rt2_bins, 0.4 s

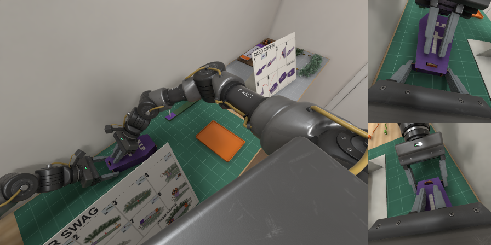R 531 43 928, -7 70 -71, 100 10 0, 20. L 527 74 890, 9 -78 -62, -99 -11 -1, 81. Base. Head -31 51. Camera 115 -40 1548, 54 -33 -78, -52 -85 0

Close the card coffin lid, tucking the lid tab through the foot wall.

0 126 109 157 129 127 128 117 128 131 130 128 128 128 14 128 128 128 128 128
